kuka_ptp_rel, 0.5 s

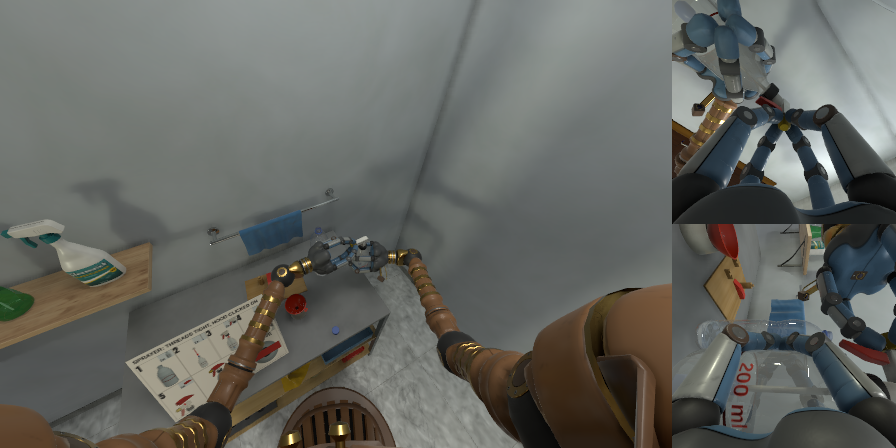R joints 51 20 -51 64 105 -84 -57, 670 -137 220, 21 98 -4, 71 -12 69, 4, tips 0 -18 174, 5 -4 173, -5 5 173, -19 2 171. L joints 62 9 -86 97 90 -44 -166, 636 -147 337, 36 -93 -2, 93 36 -4, 12, tips 0 16 178, 15 0 179, 0 -16 178, -17 0 179. Torso joints 575. Base. Camera 115 -13 1039, 67 -9 -73, -14 -99 0

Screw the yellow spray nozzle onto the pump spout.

R: PTP_REL {A1 0.02, A2 -0.01, A3 0.00, A4 0.05, A5 -0.02, A6 0.00, A7 0.04}
R: GRIP(0.0)
L: PTP_REL {A1 0.65, A2 0.52, A3 -1.10, A4 0.07, A5 0.47, A6 0.51, A7 -0.01}
L: GRIP(16.0)
L: SET_thumb({thumb_x 1.0, thumb_y 14.1, thumb_z 7.7})
L: SET_index({index_x 18.3, index_y -2.4, index_z 10.2})
L: SET_middle({middle_x -1.2, middle_y -18.6, middle_z 10.3})
L: SET_ring({ring_x -20.1, ring_y 0.0, ring_z 10.9})
